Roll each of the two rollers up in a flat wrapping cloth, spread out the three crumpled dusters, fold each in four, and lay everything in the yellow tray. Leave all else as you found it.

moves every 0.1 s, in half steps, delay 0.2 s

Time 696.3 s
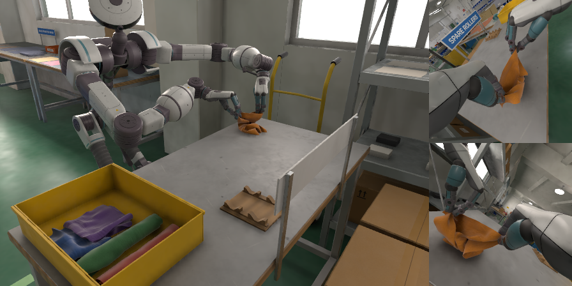C525 R522630609552581472571441462000t518558651i527567655m505560654e406624543 L553633640500600500501500600000t521447654i528430655m505438654e500579763

R497488494503500505500 L506486503500492500500
L502494502500496500500
R500498498
hold
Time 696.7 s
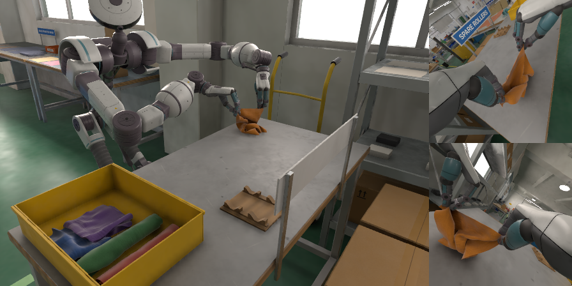C525 R520625606547585475575447460000t518558651i527568655m505560654e406622541 L555627641500600500489500599000t521447654i528430655m505438654e499577764

hold
hold
R500486498499498504500 L498488498500506500500
R501472496501498506500 L499472496500512500500
R499454492505496509500 L497454494500518500500
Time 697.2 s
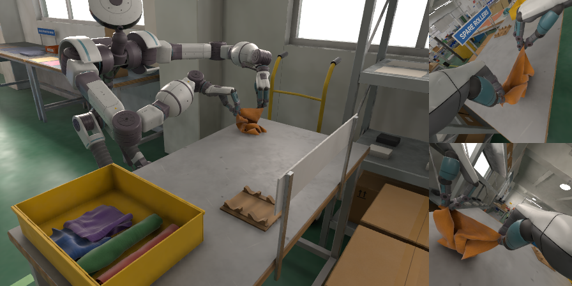C525 R520625606547585475575447460000t518558651i527568655m505560654e406622541 L555627641500600500488500599000t521447654i528430655m505438654e499577765

R497448490507496511500e508466487 L495444493500522500500
R498436486507494511500e510456485 L493436491500526500500
R500430486506494513500e512454486 L491432491502528500500
R500430486506494513500e514456490 L493430489502530500500
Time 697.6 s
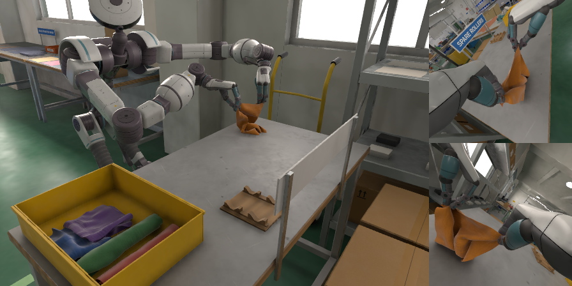C525 R520617605542588478578452460000t518558651i527568655m505560654e407617540 L554619640500600499500501600000t521447654i528430655m505438654e500576762

R498430486506494513500e513454492 L493430489500530500500
R497432481506494513500e511454491 L491432489500528500500
R493432479506494513500e508450487 L486432486500528500500
R487434474506494513500e498428473 L480434481502528500500
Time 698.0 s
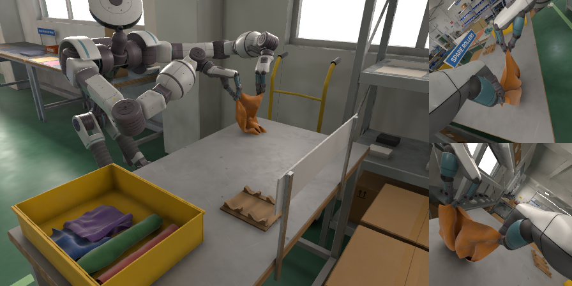C525 R519603602535592484584461462000t518558651i527568656m505560654e410608537 L552604638500600500521500598000t521447654i528430655m505438654e504574755

R484436470504494513500e490422468 L479436477502526500500
R482436467504494513500e489436474 L478436473502524500500
R480442469506494515500e492456483 L476440472502524500500
R482440469506494515500e496460487 L476440472500524502500
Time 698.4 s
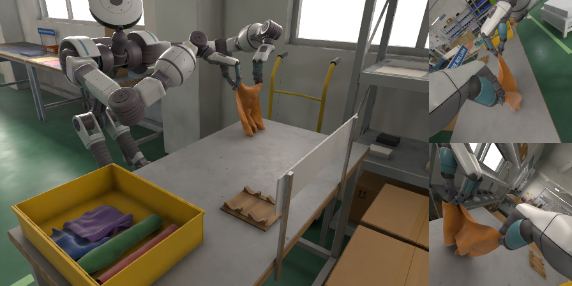C525 R517589597527596489589470464000t518558651i527568656m505560654e410594533 L549590634501600499540500592000t521447654i528430655m505438654e508570747

R482440467506494513500e494462487 L476440472500524502500
R477446464504494513500 L474442470500524500500
R471450458504496513500 L468448465502524500500
R464464453505496511500 L461460458502520500500e511478447
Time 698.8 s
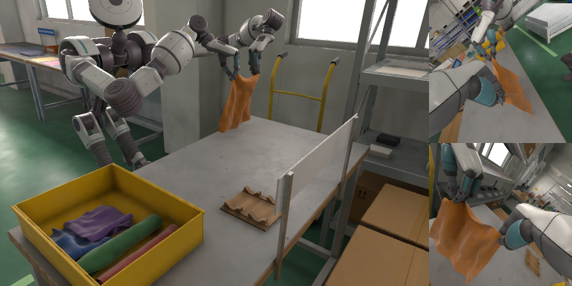C525 R513577591518598493593481467000t518558651i527568656m505560654e409585530 L544578629500600499555501583000t521447654i528430655m505438654e511566737

R460474450503494508500 L456472452500518500500e508480455
R457486448503494508500 L454482449500514500500
R457488448503494508500 L455490447500512500500
R457490448503496508500 L455490447500512500500
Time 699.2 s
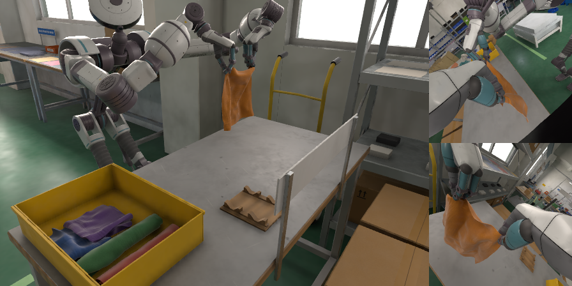C525 R506569581511599496595488470000t518558651i527568656m505560654e404581525 L537569620500600500567500574000t521447654i528430655m505438654e514562726

R457490448501496508500e446478464 L453490447500512500500
R457492448501496508500e437464459 L453490447500512502500
R455488447503496506500e442472466 L455490447500512502500
R460492454503496506500e455492476 L460494454500512500500
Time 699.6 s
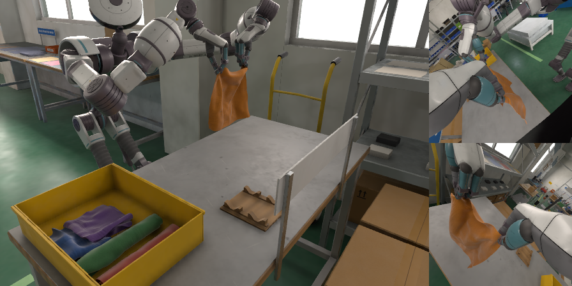C525 R498567572506600498596493473000t518558651i527568656m505560654e395580519 L528567611500600500573500568000t521447654i528430655m505438654e515561717

R469492461501496506500 L467494461500510500500
R478496473501496506500 L476496472500506500500
R486496484 L484496482500504500500
R493498491
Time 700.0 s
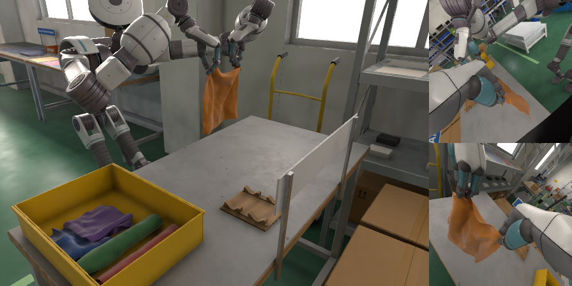C525 R488565560502600499597498476000t518558651i527568656m505560654e384576512 L519565599500600500579500561000t521447654i528430655m505438654e516560707

L498500498
R500500500
hold
hold
